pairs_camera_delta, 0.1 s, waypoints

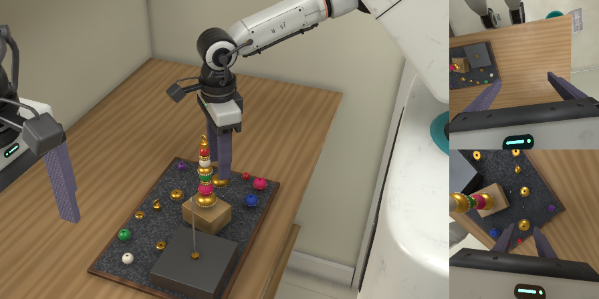R -11 31 1011, 1 80 60, -33 -57 76, 52. L -220 116 554, 1 80 60, -39 56 -73, 128. Base. Camera 692, -1 -80 -60

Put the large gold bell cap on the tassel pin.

R: position x=+0 y=+2 z=+2 rotation rx=+0.1 ry=+0.0 rz=+0.1 | L: position x=+0 y=+0 z=-1 | base forward=+0 left=+0 turn_left=+0.0
